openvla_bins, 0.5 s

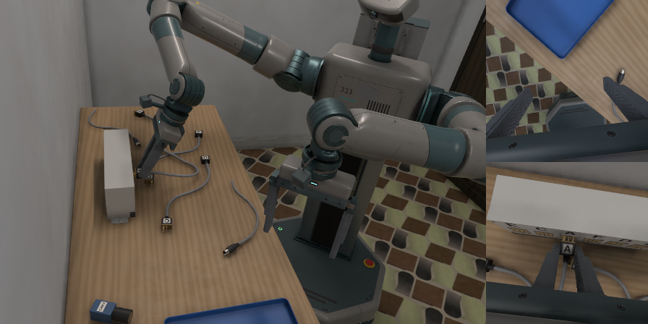R -271 21 1114, -51 77 38, -27 -56 78, 25. L 115 151 820, -12 82 55, -91 -32 28, 128. Camera 728, 12 -82 -55

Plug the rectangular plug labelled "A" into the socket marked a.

124 129 127 128 128 128 0 128 128 128 128 128 128 255
